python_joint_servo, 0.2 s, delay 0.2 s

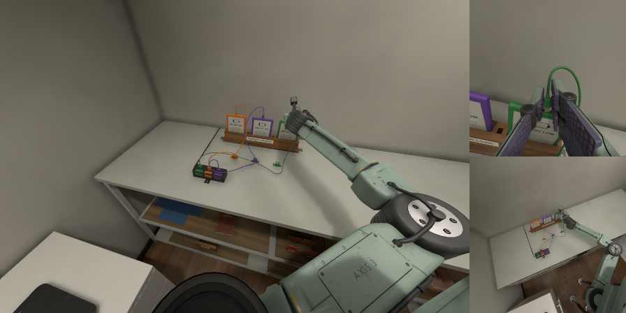R joints 93 98 -89 93 41 -40 -132, 793 -523 197, 77 -54 -34, -48 -84 25, 10. Torso joints 605. Base. Head -20 41. Camera 235 -29 543, 71 -26 -66, -34 -94 0
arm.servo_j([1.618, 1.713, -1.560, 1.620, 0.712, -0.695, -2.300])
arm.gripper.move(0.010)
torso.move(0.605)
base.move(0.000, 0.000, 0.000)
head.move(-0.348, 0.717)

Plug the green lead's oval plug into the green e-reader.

arm.servo_j([1.614, 1.697, -1.557, 1.628, 0.675, -0.703, -2.280])
arm.gripper.move(0.000)
head.move(-0.346, 0.717)
